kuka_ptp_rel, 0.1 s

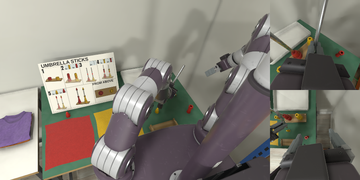R joints 52 13 24 102 48 36 -101, 391 -457 1051, 49 9 -87, 17 -99 0, 94. L joints -48 40 42 77 1 -40 -11, 453 -251 926, 59 -65 -49, -79 -59 -16, 11. Torso joints 746. Base. Camera -156 227 1680, 63 -26 -74, -33 -94 5

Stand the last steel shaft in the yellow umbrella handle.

L: PTP_REL {A1 0.28, A2 1.98, A3 -0.26, A4 -2.50, A5 0.11, A6 -2.88, A7 1.34}
L: GRIP(0.0)
